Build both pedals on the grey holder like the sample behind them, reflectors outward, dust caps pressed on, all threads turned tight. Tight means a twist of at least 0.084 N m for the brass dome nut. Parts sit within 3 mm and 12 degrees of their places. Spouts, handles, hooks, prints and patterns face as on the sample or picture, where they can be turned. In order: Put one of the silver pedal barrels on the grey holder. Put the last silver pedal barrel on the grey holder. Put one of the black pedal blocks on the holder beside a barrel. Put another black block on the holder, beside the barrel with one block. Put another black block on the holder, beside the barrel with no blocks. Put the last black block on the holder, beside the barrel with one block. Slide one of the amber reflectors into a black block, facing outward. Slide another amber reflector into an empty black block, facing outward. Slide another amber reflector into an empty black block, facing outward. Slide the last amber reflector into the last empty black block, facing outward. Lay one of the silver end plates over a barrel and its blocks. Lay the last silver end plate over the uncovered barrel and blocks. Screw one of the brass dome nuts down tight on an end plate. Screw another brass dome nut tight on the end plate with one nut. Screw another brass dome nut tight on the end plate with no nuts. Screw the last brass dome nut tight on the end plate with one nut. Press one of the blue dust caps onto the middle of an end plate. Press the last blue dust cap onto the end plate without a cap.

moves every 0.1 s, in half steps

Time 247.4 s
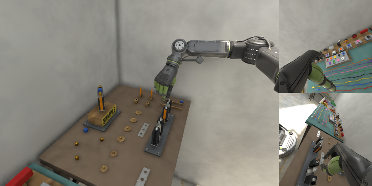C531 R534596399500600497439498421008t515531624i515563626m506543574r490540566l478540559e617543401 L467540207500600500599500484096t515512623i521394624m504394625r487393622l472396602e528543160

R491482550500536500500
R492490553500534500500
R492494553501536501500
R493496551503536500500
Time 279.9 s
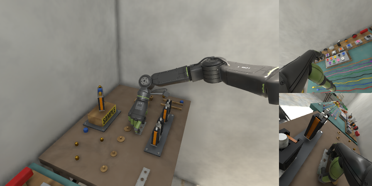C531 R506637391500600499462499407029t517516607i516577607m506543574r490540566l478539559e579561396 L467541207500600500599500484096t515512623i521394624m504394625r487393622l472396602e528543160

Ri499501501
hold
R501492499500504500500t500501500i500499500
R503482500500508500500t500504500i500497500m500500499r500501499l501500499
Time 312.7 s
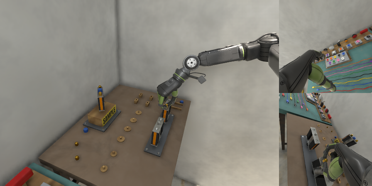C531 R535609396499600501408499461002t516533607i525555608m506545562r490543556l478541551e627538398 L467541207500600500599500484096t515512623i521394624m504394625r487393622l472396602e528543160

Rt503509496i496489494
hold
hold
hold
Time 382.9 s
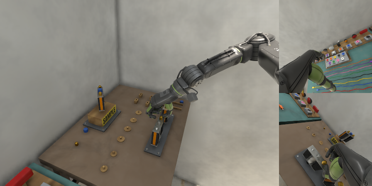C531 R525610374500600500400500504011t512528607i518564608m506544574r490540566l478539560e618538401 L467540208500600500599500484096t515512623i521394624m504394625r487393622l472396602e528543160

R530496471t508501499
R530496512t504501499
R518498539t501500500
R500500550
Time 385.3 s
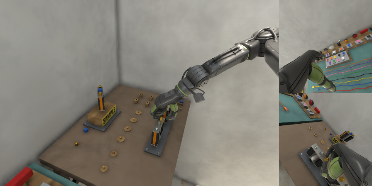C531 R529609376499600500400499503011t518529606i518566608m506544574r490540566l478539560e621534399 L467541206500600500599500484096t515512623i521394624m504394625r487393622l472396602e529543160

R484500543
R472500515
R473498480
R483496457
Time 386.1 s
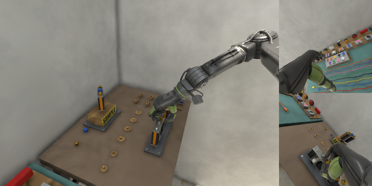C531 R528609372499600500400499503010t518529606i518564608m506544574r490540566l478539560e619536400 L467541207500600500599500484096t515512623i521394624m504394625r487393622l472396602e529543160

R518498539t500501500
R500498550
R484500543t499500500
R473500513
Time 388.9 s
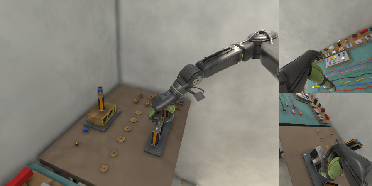C531 R526609371500600500402500480009t522530606i518565608m506544574r490540566l478539560e618536400 L467541207500600500599500484096t515512623i521394624m504394625r487393622l472396602e529543160

R503500511500466500500t496499501
R503498508501464501500t498499500
R502498504501464501500
R502498504500464500500
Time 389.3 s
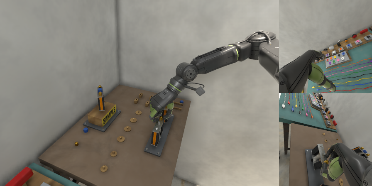C531 R526610374500600500412500453009t518529606i518564608m506544574r490540566l478539560e617537400 L467540207500600500599500484096t515512623i521394624m504394625r487393622l472396602e528543160

R500498506500464500500
R500498506500464500500
R502500507500468500500
R502498504500480500500
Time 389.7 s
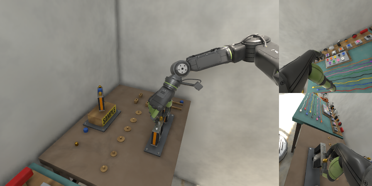C531 R526610375500600500426500433010t518529606i518564608m506544574r490540566l478539560e614540401 L467541207500600500599500484096t515512623i521394624m504394625r487393622l472396602e528543160

R503498500500492500500
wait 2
R501498499
hold
Rt500505500i501495500
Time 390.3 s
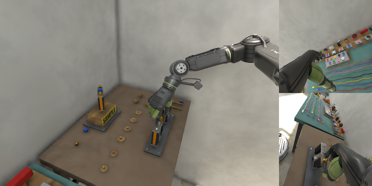C531 R526610375500600500427500432009t518529606i518564608m506544574r490540566l478539560e614541401 L467541207500600500599500484096t515512623i521394624m504394625r487393622l472396602e529543160

hold
Ri500495500
Rt500498500i500495500
Rt500501498i500497498
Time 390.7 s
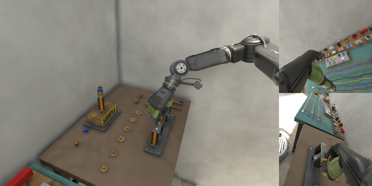C531 R526610375500600499427500432004t517532607i518559608m506544574r490540566l478539560e614541401 L467541207500600500599500484096t515512623i521394624m504394625r487393622l472396602e529543160

Rt501508495i502491494m500500498r500500498l501500498
Rt502516492i503486491m500500497r500500497
Rt502517491i503485490m500500497r500500497l501500497
R501496499500508500500t502518491i503483490m500500497r500500497
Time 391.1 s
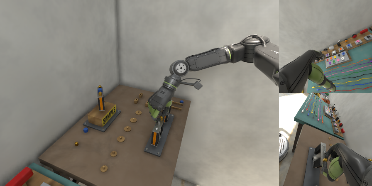C531 R526610375500600499427500432002t518533606i519558607m506544571r490540563l479539557e614541401 L467541207500600500599500484096t515512623i521394624m504394625r487393622l472396602e529543160

R501498499500524500500m500500497r500500497l501500498
R503498497501534501500m500500497r500500497l500500498
R503498500501538501500m500500497r500500497l500500498
R503498500500538500500
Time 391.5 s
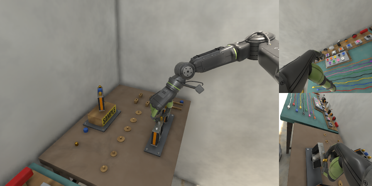C531 R526610375499600500412499452002t516534606i519558608m507544567r490540560l479540554e617538401 L467541207500600500599500484096t515512623i521394624m504394625r487393622l472396602e529543160

R503498500500538500500m500500497r500501497l500501498
R503498500500538500500
R503498500500538500500t505517490m500500497l500501498
R501498499500538500500
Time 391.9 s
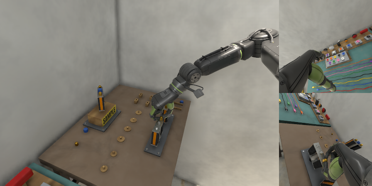C531 R526610375499600500402499479001t515534606i520557608m507544564r490541557l478541552e619535400 L467541207500600500599500484096t515512623i521394624m504394625r487393622l472396602e528543160

R501498499500538500500m500501498r500501499l500501499
R503498500500540500500
R503498500500540500500
R503498500501540501500t506517490r499502499
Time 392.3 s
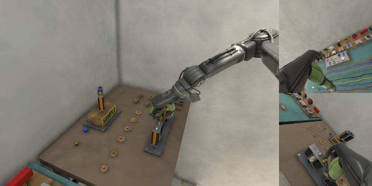C531 R527610376499600500400499507002t514534606i520557608m507545562r490542556l478542551e619535400 L467541207500600500599500484096t515512623i521394624m504394625r487393622l472396602e528543160

R503498500500538500500
R503498500500534500500
R503498500500524500500
R501498499500496500500
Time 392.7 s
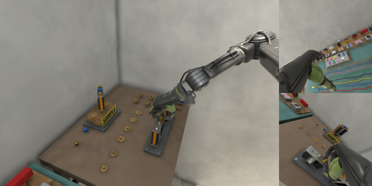C531 R527610376499600500403499526002t514534606i520558608m507545562r490543556l478542551e617537400 L467541207500600500599500484096t515512623i521394624m504394625r487393622l472396602e528543160

Rt508517490l500500499
hold
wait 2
Rt506514492i501486491
Rt502506497i500494497
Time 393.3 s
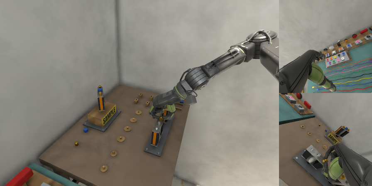C531 R527610376499600500402499521002t515534606i520557608m507545562r490543556l478542551e618536400 L467541207500600500599500484096t515512623i521394624m504394625r487393622l472396602e528543160

Rt499499500i499501500
Rt499497500i499503500
Rt500495500i500505500
Rt501491501i499511500m500499505r500499502l500500503
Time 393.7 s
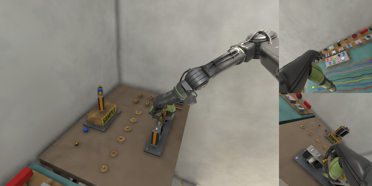C531 R527610375499600500402499521006t514531606i520560608m507545562r490543556l478542551e618536400 L467541207500600500599500484096t515512623i521394624m504394625r487393622l472396602e528543160

Rt502494500i498508500m500498507r500498506l501499503
Rt502498500m500499509r500499504l501498506
Rt502501500i499500500r501497504l501499503
Rt501501500m500501504r501498504l501498503
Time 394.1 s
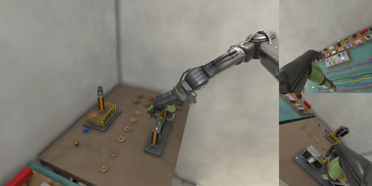C531 R527610375499600500402499521014t516526607i518568608m507543572r490541561l478540556e618536400 L467541207500600500599500484096t515512623i521394624m504394625r487393622l472396602e528543160

Rl501499503
Rr500500502
R503496500m500500501r499500502
R503482500l500500501
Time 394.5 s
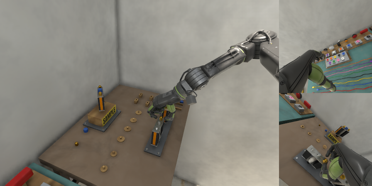C531 R527610376499600500402499521014t517526606i518567608m507544574r490539565l479539559e618536400 L467541207500600500599500484096t515512623i521394624m504394625r487393622l472396602e528543160

R499462499r500501501
R477452495500502500500r500501501
R452452493500504500500
R423464491500504500500
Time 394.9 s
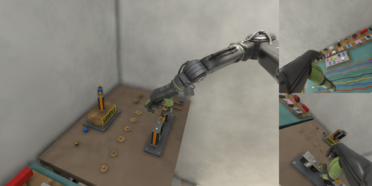C531 R522601375499600500403499523014t517526606i518567608m507544574r490540566l479539559e615539401 L467540207500600500599500484096t515512623i521394624m504394625r487393622l472396602e528543160

R403482488500506500500
R395496486500506500500
R395502486500506500500
R398506486500506500500e395558477
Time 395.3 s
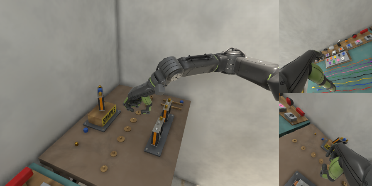C531 R500600372500600499404500526014t517526606i518567608m507544574r490540566l479539559e593556400 L467541208500600500599500484096t515512623i521394624m504394625r487393622l472396602e528543160

R398512486501506501500
R396518487501506501500
R396522487501506501500
R399526487501506501500
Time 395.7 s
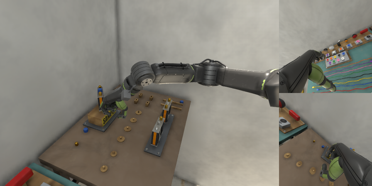C531 R477603369500600499405500531014t517526606i518567608m507544574r490540566l479539559e571565392 L467541207500600500599500484096t515512623i521394624m504394625r487393622l472396602e529543160

R401532489501506501500
R402536490
R405540490501506501500
R409550491501506501500
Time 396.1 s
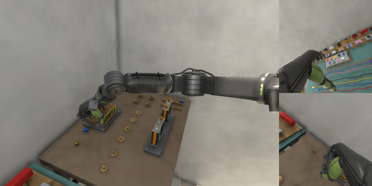C531 R455611366501600499406501534014t517526606i518567608m507544574r490540566l479539559e553569378 L467541207500600500599500484096t515512623i521394624m504394625r487393622l472396602e529543160

R416558492502506504500
R435562496
R455562498503504503500
R477554501
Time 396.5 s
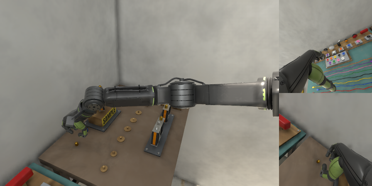C531 R440624363501600499407501537014t517526606i518567608m507544574r490540566l479539559e540571362 L467541207500600500599500484096t515512623i521394624m504394625r487393622l472396602e529543160

R494542503
R503524506
hold
R503500503
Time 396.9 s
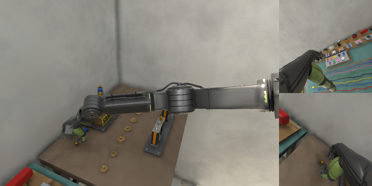C531 R439630364500600500407500538014t517526606i518567608m507544574r490540566l479539559e539572358 L467541207500600500599500484096t515512623i521394624m504394625r487393622l472396602e529543160

hold
hold
hold
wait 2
R504496501
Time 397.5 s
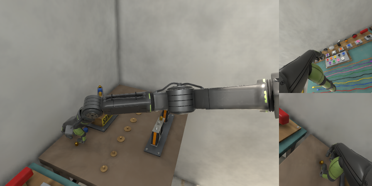C531 R439630364500600500407500538014t517526606i518567608m507544574r490540566l479539559e539572358 L467541207500600500599500484096t515512623i521394624m504394625r487393622l472396602e529543160

hold
hold
hold
R506512500
R507524498
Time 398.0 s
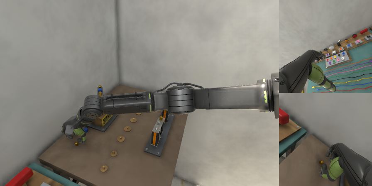C531 R439630364500600500407500538014t517526606i518567608m507544574r490540566l479539559e539573358 L467541207500600500599500484096t515512623i521394624m504394625r487393622l472396602e529543160

R506526497
R503518497
R503510500
R504502501
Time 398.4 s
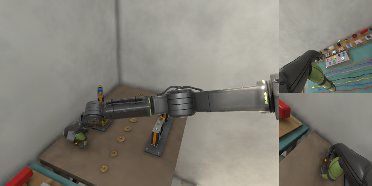C531 R440636363500600500407500538014t517526606i518567608m507544574r490540566l479539559e539574356 L467541207500600500599500484096t515512623i521394624m504394625r487393622l472396602e529543160

hold
hold
hold
Rt501505500i500495500
hold
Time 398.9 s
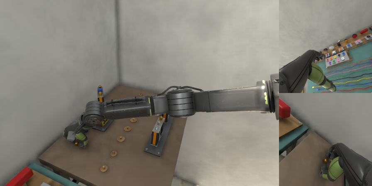C531 R440636363500600500407500538012t517527607i518566608m507544574r490540566l479539559e539575356 L467541207500600500599500484096t515512623i521394624m504394625r487393622l472396602e529543160

Ri500495500
Rt500502500i501494500
hold
Rt500502500i501494500
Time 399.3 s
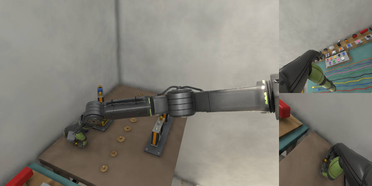C531 R440636364500600500407500538005t518532607i518560608m507544574r490540566l479539559e539575356 L467541207500600500599500484096t515512623i521394624m504394625r487393622l472396602e529543160

Rt500503500i500494500
Rt500500499i500498499
Rt501503497i501496496m500500498r500500498l500501499
Rt501507495i502493494m500500497r500500497l501500497
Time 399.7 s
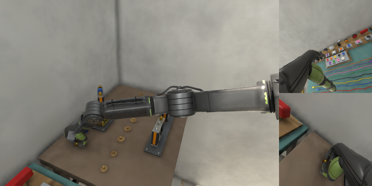C531 R440636364500600500407500538003t518532606i519557608m507544574r490540566l479539559e539574356 L467541207500600500599500484096t515512623i521394624m504394625r487393622l472396602e529543160

R503496500t501508496i502492495m500500497r500500497l501500497
R503484500499498501500t500508496i502490495m500500497r500500497l501500497
R506468500499496501500m500500497r500500497e503486520
R513450501500490500500m500500497r500500497l500500498
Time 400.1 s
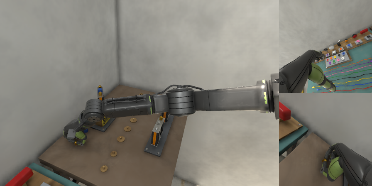C531 R440633363499600500407499536001t518534606i520557608m507544570r490540562l479539555e540573359 L467541207500600500599500484096t515512623i521394624m504394625r487393622l472396602e529543160

R520434499500484500500t500508496m500500497r500500497l500500498
R537424499500480500500
R557420498499478499500m500500497r500501497l500501498
R576426498499476499500
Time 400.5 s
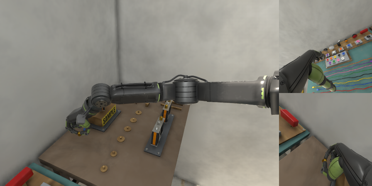C531 R447618363499600500403499523001t518534606i520557609m507544566r490540558l479540553e547571372 L467541207500600500599500484096t515512623i521394624m504394625r487393622l472396602e529543160

R586434496499474499500m500500497l500501498
R595448496499474499500
R598454496499474499500m500501498r500501499l500501499
R600462496499474499500e579476556
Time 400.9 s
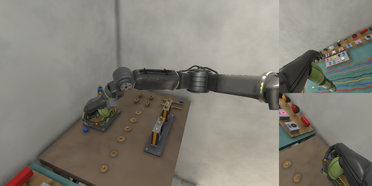C531 R466606363499600500400499504001t518534606i520557609m507544563r490541557l478541551e564568386 L467541207500600500599500484096t515512623i521394624m504394625r487393622l472396602e529543160

R602466494499474499500e583470551
R605474494499474499500t501508496r499502499l500501500
R606478496499474499500
R606482496499474499500
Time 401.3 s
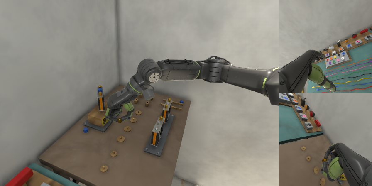C531 R488601362499600500401499485002t518534606i520557609m507545563r490543556l478542551e583561397 L467541207500600500599500484096t515512623i521394624m504394625r487393622l472396602e529543160

R606488496499474499500
R605494494499474499500
R602500494499476499500
R589510496499480499500
